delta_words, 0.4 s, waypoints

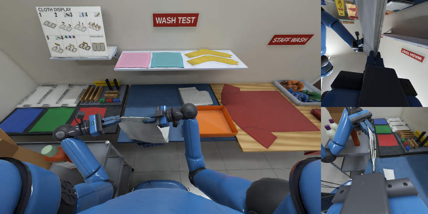R -77 470 307, -91 42 8, 0 -18 98, 9. L -216 457 303, 91 11 39, -37 -16 91, 7. Base. Head 0 50. Camera 1578, 0 77 64, 100 0 0

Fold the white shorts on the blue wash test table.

R right 1 up 1 tipaway 0 close 4 L up 1 tipaway 0 close 1 B500500500
